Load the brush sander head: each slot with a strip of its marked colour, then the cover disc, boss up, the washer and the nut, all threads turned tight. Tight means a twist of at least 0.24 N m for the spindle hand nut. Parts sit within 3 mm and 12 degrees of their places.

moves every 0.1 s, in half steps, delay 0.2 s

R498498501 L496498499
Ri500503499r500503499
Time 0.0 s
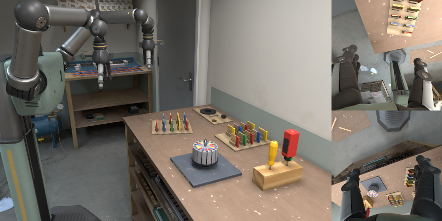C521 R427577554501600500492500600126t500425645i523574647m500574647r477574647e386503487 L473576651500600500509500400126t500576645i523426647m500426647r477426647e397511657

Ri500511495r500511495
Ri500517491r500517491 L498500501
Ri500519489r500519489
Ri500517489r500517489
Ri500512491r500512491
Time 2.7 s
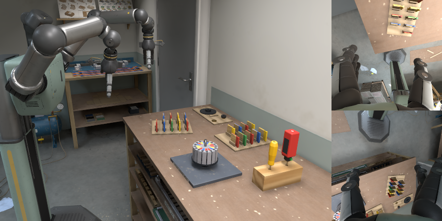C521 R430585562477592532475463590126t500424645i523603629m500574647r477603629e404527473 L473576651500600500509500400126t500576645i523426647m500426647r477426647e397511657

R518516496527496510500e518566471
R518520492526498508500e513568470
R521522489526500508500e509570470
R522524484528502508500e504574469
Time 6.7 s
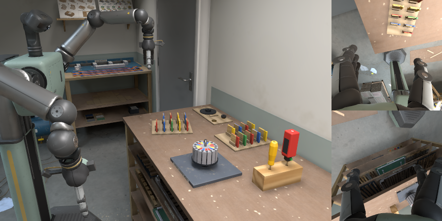C521 R434637427504595532476470592126t500424645i523603629m500574647r477603629e369539444 L473576651500600500509500400126t500576645i523426647m500426647r477426647e397511657

R515490495488484502500
R516490497488484502500e535492516
R514492497491484503500e534498514
R513496500492486503500
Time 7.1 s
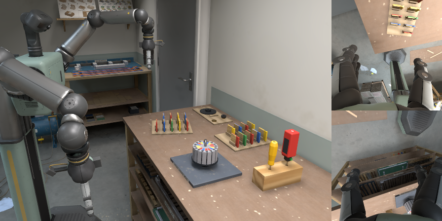C521 R438635425498597523465478591126t500424645i523603629m500574647r477603629e376535449 L473576651500600500509500400126t500576645i523426647m500426647r477426647e397511657

R511496503492486503500
R512498504494488502500
R510498505494490502500
R508498506496492501500
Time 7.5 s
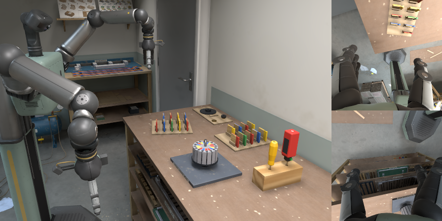C521 R441634424495598518457482588126t500424645i523603629m500574647r477603629e382534452 L473576651500600500509500400126t500576645i523426647m500426647r477426647e397511657

R508498506496492501500
R506498504496494501500
R501498504498496501500
hold
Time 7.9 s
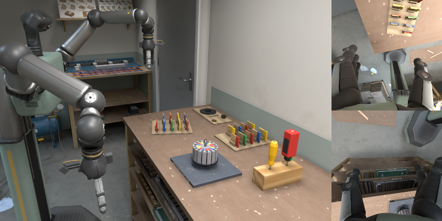C521 R443635425492599514452484586126t500424645i523603629m500574647r477603629e386533454 L473576651500600500509500400126t500576645i523426647m500426647r477426647e397511657

R499498503
hold
hold
hold
hold
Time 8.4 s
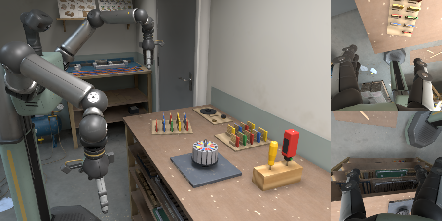C521 R444635425492599514451484586126t500424645i523603629m500574647r477603629e386533454 L473576651500600500509500400126t500576645i523426647m500426647r477426647e397511657

R496496501
R495494504
R495494504
hold
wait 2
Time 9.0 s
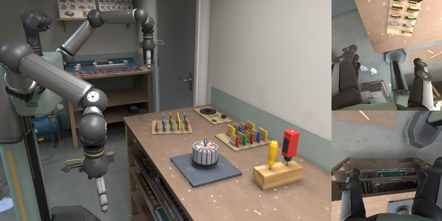C521 R443634425492599514451484586126t500424645i523603629m500574647r477603629e386533454 L473576651500600500509500400126t500576645i523426647m500426647r477426647e397511657

B500500502
B501500509
B502500519
B503500528
B504500537
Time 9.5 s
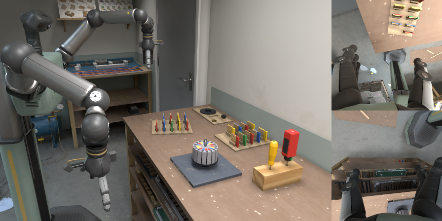C521 R449635430492599514448484584126t500424645i523603629m500574647r477603629e389533456 L470576656500600500512500401126t500576645i523426647m500426647r477426647e395511659

B505500545
B506499551
B506499559
B507500566
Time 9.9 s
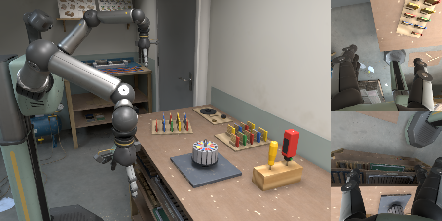C521 R468634446490599513438484577126t500424645i523603629m500574647r477603629e407533465 L462576673500600500524500403126t500576645i523426647m500426647r477426647e387511667

B507500571
R495496504 B508500576
B509500578
B509500580
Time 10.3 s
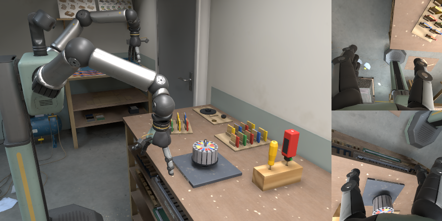C521 R500634484487599510422484560126t500424645i523603629m500574647r477603629e432533485 L440576703500600500546500411126t500576645i523426647m500426647r477426647e370511678

B509500583
B509500582
B509500580
B508500580
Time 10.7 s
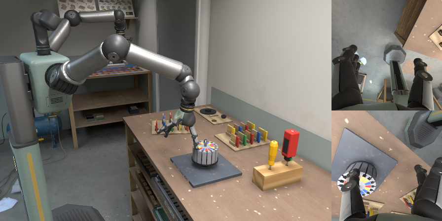C521 R522635529485599506409484539126t500424645i523603629m500574647r477603629e456533513 L410576728500600500567500426126t500576645i523426647m500426647r477426647e348511686

B508500575
B508500573
B507500567
B506500561
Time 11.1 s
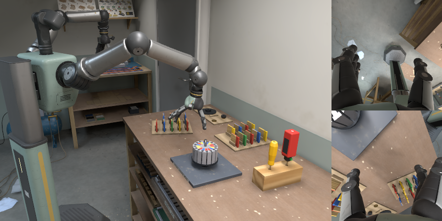C521 R531634575484599503403484518126t500424645i523603629m500574647r477603629e471533545 L377576743500600500582500442126t500576645i523426647m500426647r477426647e326511689

B506500554
B505500547
B504499539
B503499530
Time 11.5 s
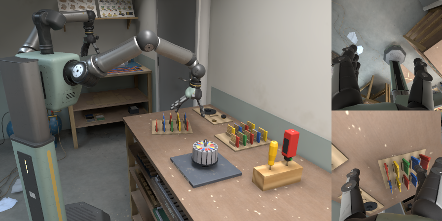C521 R532634604484599500401484504126t500424645i523603629m500574647r477603629e477533570 L356576749500600500589500455126t500576645i523426647m500426647r477426647e310511688

B502500522
B501500512
hold
hold
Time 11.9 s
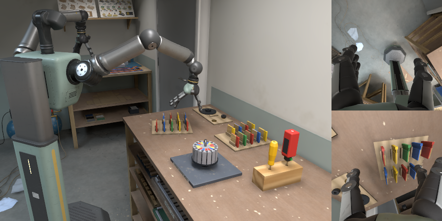C521 R531635618484599499401484497126t500424645i523603629m500574647r477603629e478533581 L345576750500600500592500461126t500576645i523426647m500426647r477426647e304511686

hold
hold
hold
R494510506t500501500m500499500
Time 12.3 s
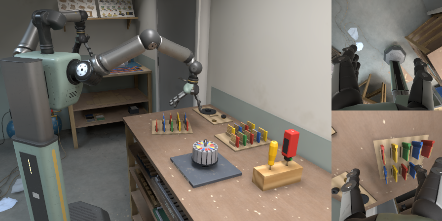C521 R531635618484599499401484497126t500424645i523603629m500574647r477603629e478533581 L345576750500600500592500461126t500576645i523426647m500426647r477426647e304511686

R494522515500498500500t500504500m500496500
R495528516499496498500t500508500m500492500
R497526516t500510500m500490500
R494516508500498500500t500511500m500490500
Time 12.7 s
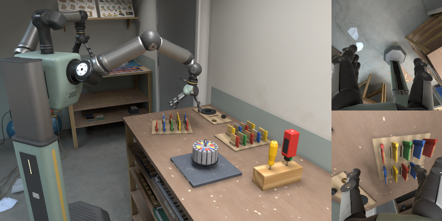C521 R530639621484599499401484496123t500428645i523603629m500569647r477603629e479535583 L345576750500600500592500461126t500576645i523426647m500426647r477426647e304511686

Rt500509500m500490500
Rt500508499m500489499
Rt500506499m500489499
Rt500506500m500489500
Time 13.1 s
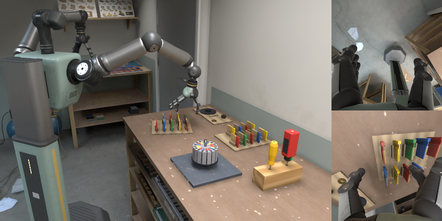C521 R530641622484599499401484495096t500441645i523603629m500555647r477603629e480536584 L345576750500600500592500461126t500576645i523426647m500426647r477426647e304511686

Rt500507500m500490500
Rt500508500m500489500
Rt500508500m500488500
Rt500509500m500488500
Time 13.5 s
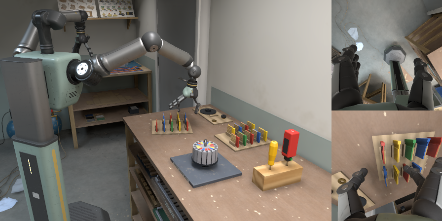C521 R530641622484599499401484495080t500446645i523603629m500544646r477603629e480536584 L345576750500600500592500461126t500576645i523426647m500426647r477426647e304511686

Rt500509500m500488500
Rt500509500m500488500
Rt500509500m500488500
Rt500509500m500488500
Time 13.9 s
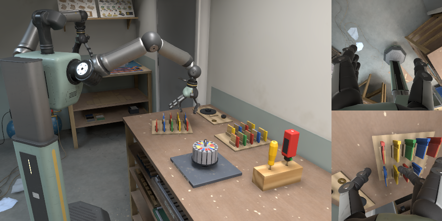C521 R530641622484599499401484495054t500457645i523603629m500528647r477603629e480536584 L345576750500600500592500461126t500576645i523426647m500426647r477426647e304511686

Rt500510500m500489500
Rt500511500m500495500
Rt500512500m500496500
Rt500512499
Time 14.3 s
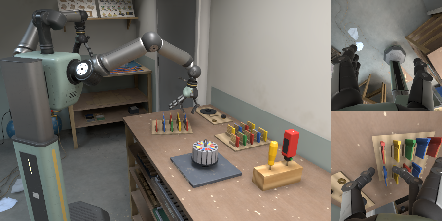C521 R530641622484599499401484495033t500467645i523603629m500518647r477603629e480536584 L345576750500600500592500461126t500576645i523426647m500426647r477426647e304511686

Rt500513499m500498500
Rt500503499m500496499
Rt500508497i500498502m500485494r500498502
Rt500502500i500499500m500499500r500499500
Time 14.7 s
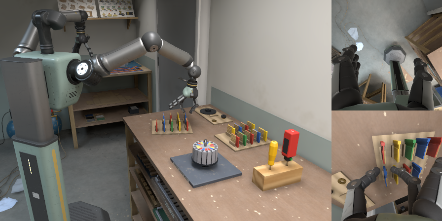C521 R530641622484599499401484495021t500478645i523603629m500516646r477603629e480536584 L345576750500600500592500461126t500576645i523426647m500426647r477426647e304511686

Rt500504500m500503501
Rt500502501i500504496m500505503r500504496
Rt500504501i500505496m500503501r500505496
hold
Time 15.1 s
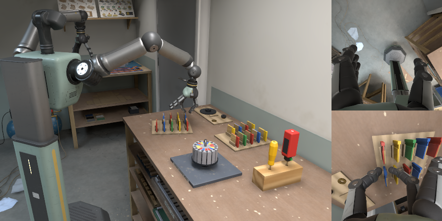C521 R530641622484599499401484495015t500481644i523599632m500513646r477599632e480536584 L345576750500600500592500461126t500576645i523426647m500426647r477426647e304511686

Ri500504496r500504496
Rt500501500i500501499r500501499
hold
Ri500499501r500499501
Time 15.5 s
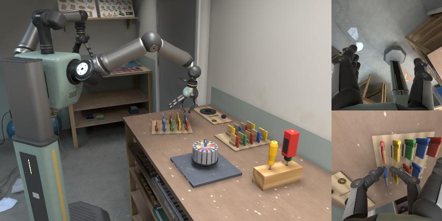C521 R530641622484599499401484495013t500484645i523604628m500514646r477604628e480536584 L345576750500600500592500461126t500576645i523426647m500426647r477426647e304511686

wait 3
R497510497
R498524494502502499500
R497542491
R497552491500502500500
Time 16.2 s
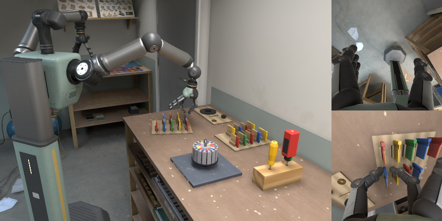C521 R530645621484599499401484496013t500484645i523604628m500514646r477604628e481538583 L345576750500600500592500461126t500576645i523426647m500426647r477426647e304511686

R497546492
R497530497
R497512499
hold
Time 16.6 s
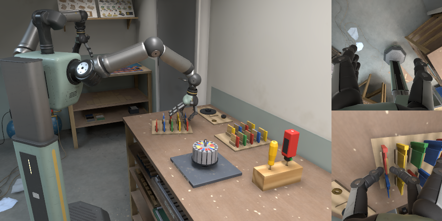C521 R530653620484599499401484496013t500484645i523604628m500514646r477604628e483543583 L345576750500600500592500461126t500576645i523426647m500426647r477426647e304511686

hold
hold
Rt500507500m500491498
hold
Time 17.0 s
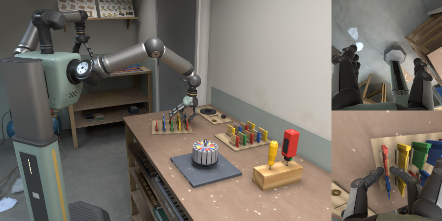C521 R530654620484599499401484496013t500484645i523604628m500514646r477604628e483543583 L345576750500600500592500461126t500576645i523426647m500426647r477426647e304511686

Rt500506500m500491498
R496498499t500506500m500491498
Rt500508499m500490497
Rt500510497m500489496
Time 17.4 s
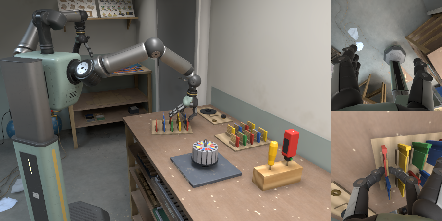C521 R530654620484599499401484496004t500488646i523604628m500509646r477604628e483543583 L345576750500600500592500461126t500576645i523426647m500426647r477426647e304511686

Rt500512496m500487494
Rt500512494
Rt500513493
hold
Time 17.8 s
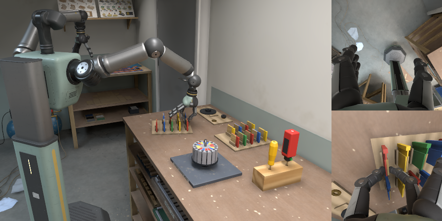C521 R530654620484599499401484496003t500490646i523604628m500510647r477604628e483543583 L345576750500600500592500461126t500576645i523426647m500426647r477426647e304511686

hold
hold
R497482499
R497464499
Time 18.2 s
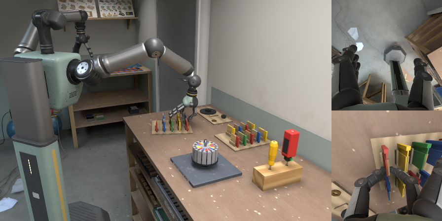C521 R530654620484599499401484496003t500491645i523604628m500511647r477604628e483543583 L345576750500600500592500461126t500576645i523426647m500426647r477426647e304511686

R497438499
R496416495499502498500
R498402488499512498500
R501406472500524500500
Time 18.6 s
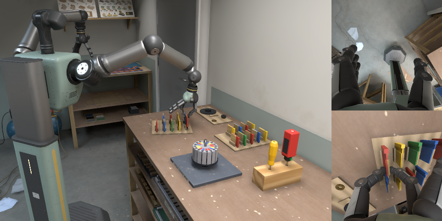C521 R530642620485599499401485497003t500491645i523604628m500511647r477604628e480537581 L345576750500600500592500461126t500576645i523426647m500426647r477426647e304511686

R507416439500540500500
R513432407500554500500
R518452382500566500500
R517470374500574500500
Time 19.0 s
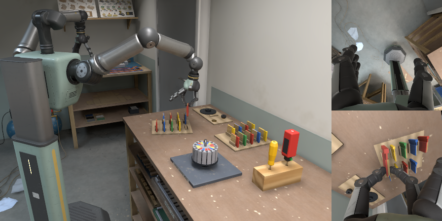C521 R533623606486599505406485530003t500491645i523604628m500511647r477604628e476530569 L345576750500600500592500461126t500576645i523426647m500426647r477426647e304511686

R515482368501582502500e482510413
R514488371501586502500e475504424
R514488371498590501500e472506429
R516490370498594501500e473514431
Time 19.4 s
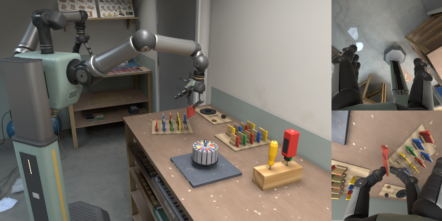C521 R537620581489599513435483574003t500491645i523604628m500511647r477604628e471532549 L345576750500600500592500461126t500576645i523426647m500426647r477426647e304511686

R516490370498596501500e471510440
R515492368500596500500e475510449
R516490370500592500500
R516488370500592500500e483514468
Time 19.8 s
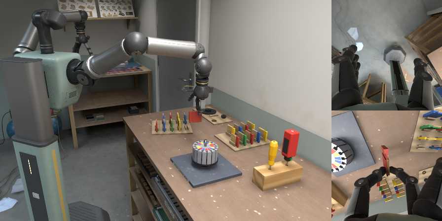C521 R541619554500599517499483599003t500491645i523604628m500511647r477604628e465534535 L345576750500600500592500461126t500576645i523426647m500426647r477426647e304511686

R515490375498588501500e491512480
R516490372498586501500e503518489
R517490374500578500500
R518492376500570500500
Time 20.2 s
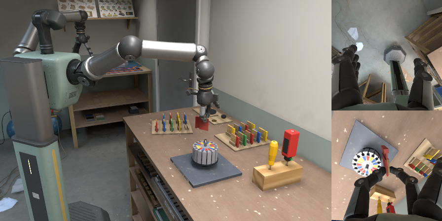C521 R546616522511599513566483573003t500491645i523604628m500511647r477604628e462538529 L345576750500600500592500461126t500576645i523426647m500426647r477426647e305511686

R517500380498560501500e542540530
R516508385498550501500e547556535
R512522410497530499500e541570522
R508534436499512498500e526570508
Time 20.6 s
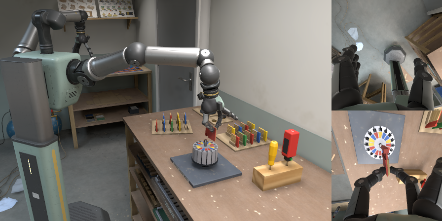C521 R550618497514599507590484540003t500491645i523604628m500511647r477604628e471547534 L345576750500600500592500461126t500576645i523426647m500426647r477426647e305511686

R502536468499504498500e513548500
R499528490e506524498
R497514499
hold
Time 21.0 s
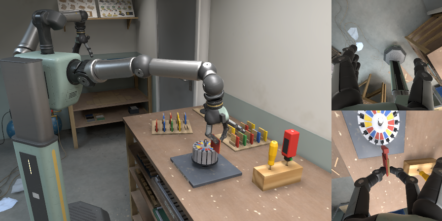C521 R551624491516599507591483537003t500491645i523604628m500511647r477604628e474557535 L345576750500600500592500461126t500576645i523426647m500426647r477426647e305511686

R496498501
hold
R496498499
R494500502501498497500
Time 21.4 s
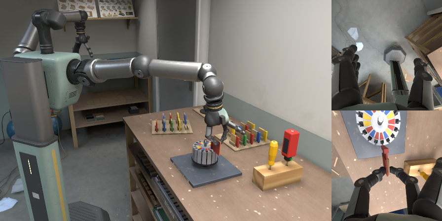C521 R551625491516599506591483537003t500491645i523604628m500511647r477604628e474557535 L345576750500600500592500461126t500576645i523426647m500426647r477426647e304511686

R494504506
R492506509503500497500
R492506509503500497500
R494502506
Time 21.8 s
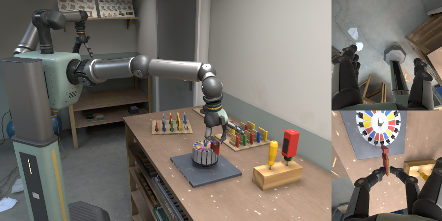C521 R551626492517598508591481537003t500491645i523604628m500511647r477604628e473556533 L345576750500600500592500461126t500576645i523426647m500426647r477426647e304511686

R494500502
hold
hold
hold
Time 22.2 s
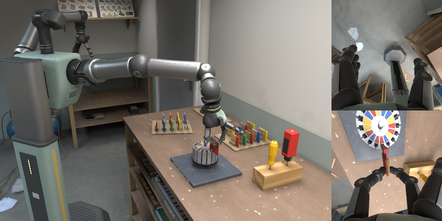C521 R550627493518598508591481537003t500491645i523604628m500511647r477604628e472556532 L345576750500600500592500461126t500576645i523426647m500426647r477426647e304511686

hold
R496500501
R495504504
R494506502
R496506499
R496506499
